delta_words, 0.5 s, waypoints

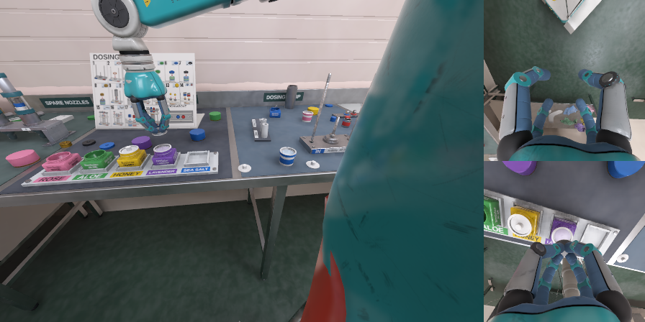R -214 162 388, 0 100 1, 92 1 -38, 7, tips 0 -9 121, 9 0 123, 0 11 123, -11 0 123. L -336 138 -116, -1 100 0, 81 1 -59, 59, tips 0 36 123, 36 0 123, 0 -36 123, -36 0 123. Base. Head -54 34. Camera 274, 0 57 82, 100 0 0

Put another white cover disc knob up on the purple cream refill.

R left 4 down 23 near 5 tipaway 0 close 6t500506497i489502495m500486493r515502492 L right 0 open 1t500500500i500500500m500500500r500500500 B500500500
